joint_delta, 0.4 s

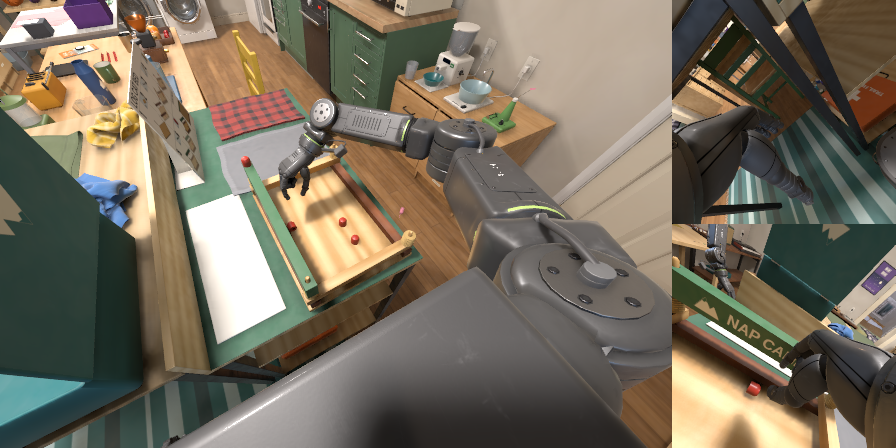R joints 72 39 -81 71 126 -71 -68, 531 -133 964, -19 17 -97, 0 99 17, 17, tips 13 19 104, 13 60 105, 5 37 63, -8 34 55, -18 32 50. L joints -64 54 -13 117 -49 -29 97, 141 320 720, 0 0 -100, -100 0 0, 81, tips 13 10 103, 18 -89 104, 3 -90 105, -11 -90 102, -24 -88 86. Torso joints 771. Base. Camera 115 -33 1436, 50 -26 -83, -47 -88 0

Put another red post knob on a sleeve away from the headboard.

R469482500476495497464501t500499501i500500500m500500500r500500500l500500500 B500500500
